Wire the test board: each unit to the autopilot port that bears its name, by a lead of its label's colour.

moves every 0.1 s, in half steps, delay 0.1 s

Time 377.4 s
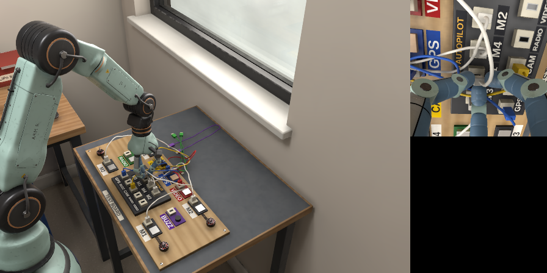C538 R449717484499599487401497484009t500487647i513509646m493505647e413590448

R500506500m500499499
Ri496495498
hold
hold
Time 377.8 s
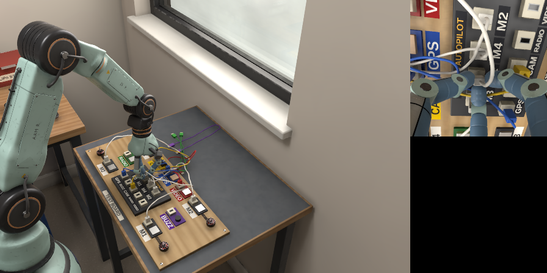C538 R449717484499599487401497484009t500487647i513509646m493504647e413590448

R497502503m500498499
Ri495495497m501498499
R498502505
R496502506
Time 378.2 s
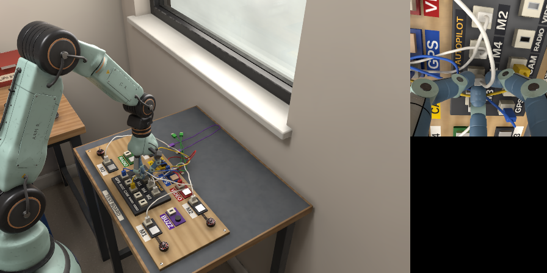C538 R449717484499599487401497484009t500487647i513509646m493503646e413590448

R496502506
R498502505
R498502505
hold
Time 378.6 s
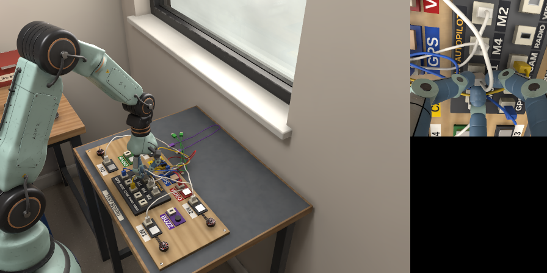C538 R449717485499599487401497484009t500487647i513509646m493503646e413590448

hold
hold
R501502502497506503500
R501502504496512506500
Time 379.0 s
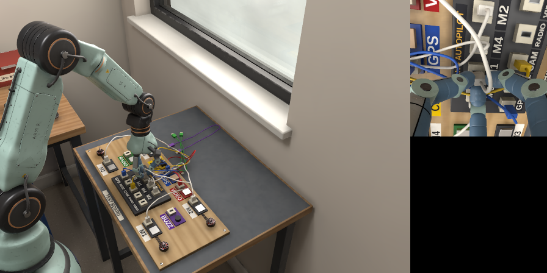C538 R448717486499599487401497484009t500487647i513509646m493503646e413590448

R504504505496516508500
R503504503496516508500
R501504502497510503500
hold
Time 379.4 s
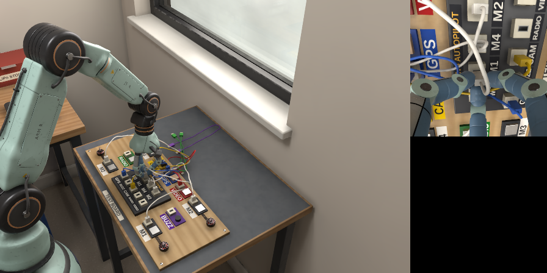C538 R449717486493599484400492495008t500487647i513510646m493503646e415592450

hold
hold
R500502500501498502500t500503499i498497499m503499499
R500504500501496502500t500506497i493494496m507497496
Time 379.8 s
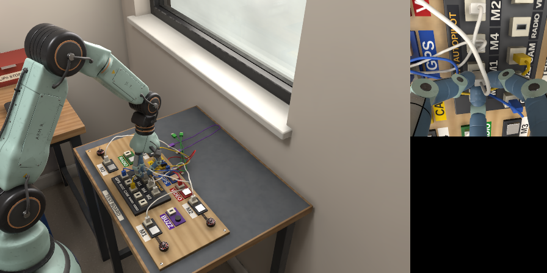C538 R449717486493598484400492496008t500487647i513510646m493503646e415593451

R500506500500492500500t500510495i489491493m511494493
R500508500498492501500t500512494i485490492m513493492
R502510499493492511500t500513494i484489491m514492491
R504510500490494519500t500514493i484488490m514492490
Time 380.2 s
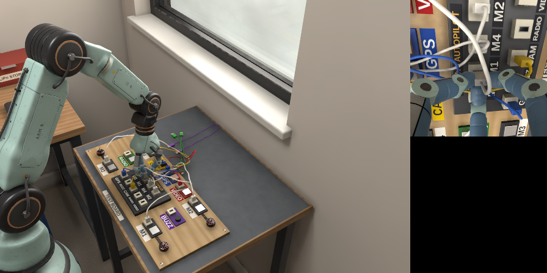C538 R449718486493598483401491491006t500488646i513510646m496502644e416593451

R504510500492496514500
R499510498498496505500
R494508496505496492500m512493492
R492508495512498481500
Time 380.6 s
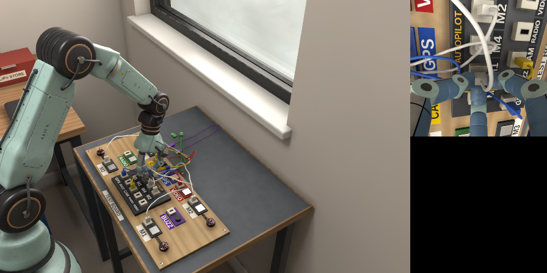C538 R450719486485596478402482488004t500488646i512510646m498501643e419596454

R492508495515498477500
R492508495515496477500
R494510496510498486500
R497512497501500497500
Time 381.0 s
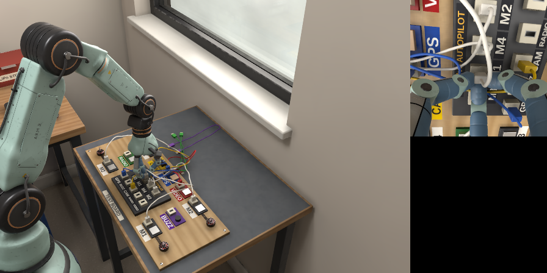C538 R449719486502599489401501485002t500488646i512509645m500500642e412590449

R502512499493500509500
R504512500488500519500
R504514500488500519500
R502514499493500511500
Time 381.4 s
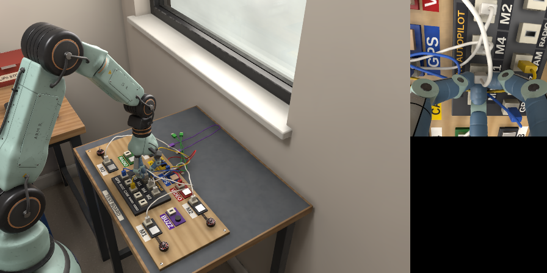C538 R449719486496599485401494485002t500488646i512510645m500500642e415592451

R497512497503500497500
R493512494510500486500
hold
R499512496499500503500
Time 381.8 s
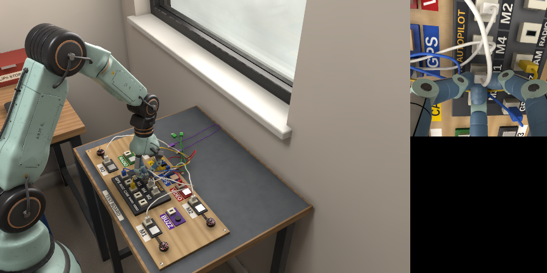C538 R449719486498599486401495485002t500488646i511510645m501500641e415592451

hold
hold
hold
R497510497502500495500
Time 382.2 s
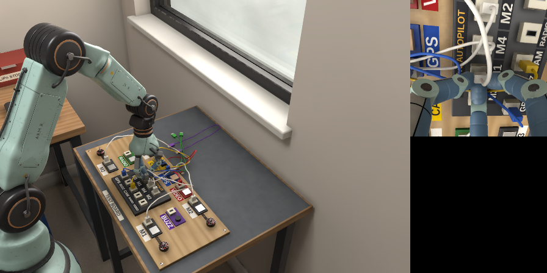C538 R449719486497599485401495485002t500488646i511510645m501500641e415592451

R495506498505500492500
hold
hold
hold
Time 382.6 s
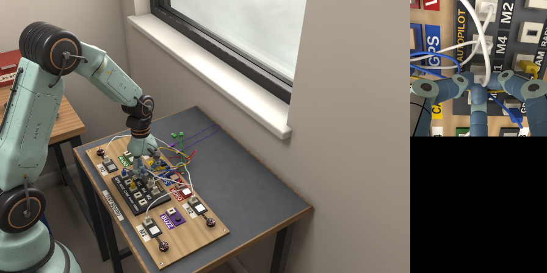C538 R449719486501599488401499485003t500488646i511510645m501500641e413591450

Rm492505505
hold
Rm492505505
Rt500512493m491505504
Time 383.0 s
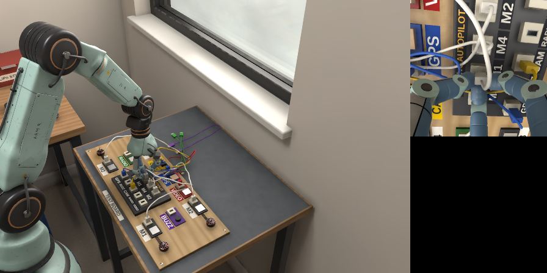C538 R449719486501599488401499485004t500489646i510511645m497502644e413591450

Rt500510494i488486491m491504504
Rm490504504
hold
hold
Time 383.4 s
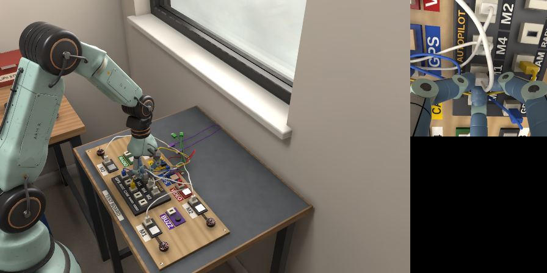C538 R449719486501599488401499485006t500489645i510511645m494504646e413591449

hold
hold
R497508499508500505500
R499506498519500512500
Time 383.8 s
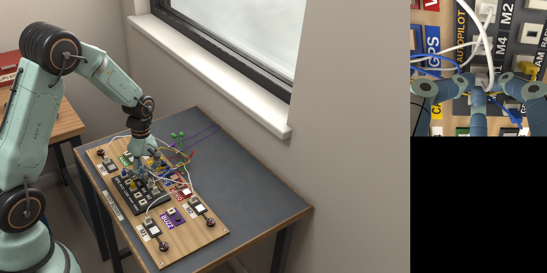C538 R449719486500599488401499485006t500489645i509511645m493504646e413591449

R499506496525500514500
R499506496526500514500m501501500
R499504496526500514500
R499504498523500515500m502499499
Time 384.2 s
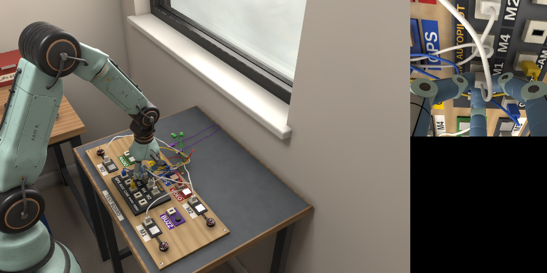C538 R449719486491599505402492484009t500488645i509511644m489506648e415590445

R500504500514500510500
Ri490486492
hold
hold
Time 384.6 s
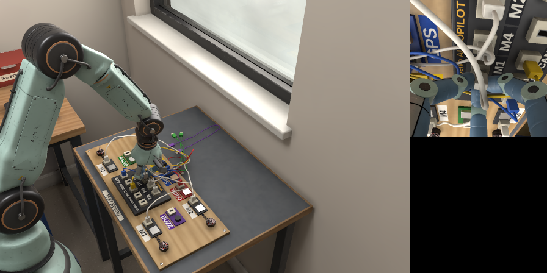C538 R449719486485598516402487483008t500488645i508511644m492505647e416590443

R496506501498496494500
R496506501496492489500
R494508502496492489500
R496510501495492493500
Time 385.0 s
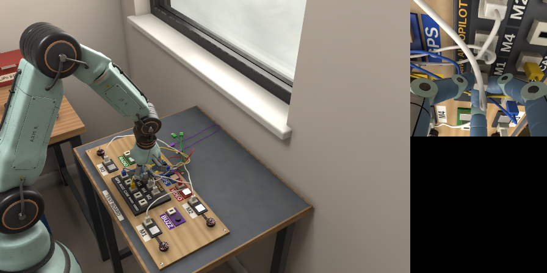C538 R449720486489598514402491480007t500488645i508511644m492505647e415589443

R499510503493492505500
R501510502490496512500
R500510500492498512500
R497510499498498505500
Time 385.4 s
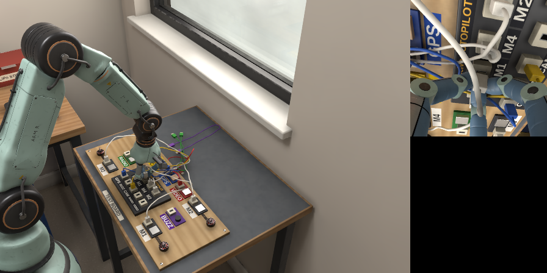C538 R449720486487599509403489476007t500488645i506512643m492505647e416590445

R497508497506500493500
R494508496509500484500
R492510496512498481500m499501501
R492510496512498481500
